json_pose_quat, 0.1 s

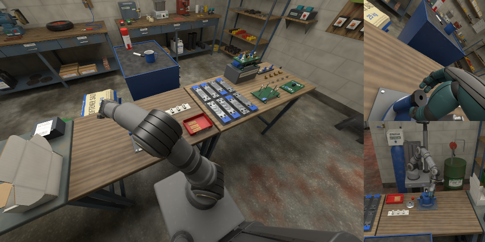R 527 184 134, -1 0 -100, 86 -51 -1, 38, tips 13 14 104, 20 64 105, 5 65 105. Base. Camera 7 126 659, 56 -28 -78, -45 -89 0
{"arm": {"position": [0.527, 0.184, 0.134], "rotation": [0.004, -0.870, -0.493, 0.002], "gripper": 0.038, "thumb": [0.013, 0.014, 0.104], "index": [0.020, 0.064, 0.105], "middle": [0.005, 0.065, 0.105]}, "base": [0.000, 0.000, 0.000]}

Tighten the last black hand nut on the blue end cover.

{"arm": {"position": [0.526, 0.186, 0.133], "rotation": [0.003, -0.688, -0.725, 0.003], "index": [0.020, 0.064, 0.106]}}
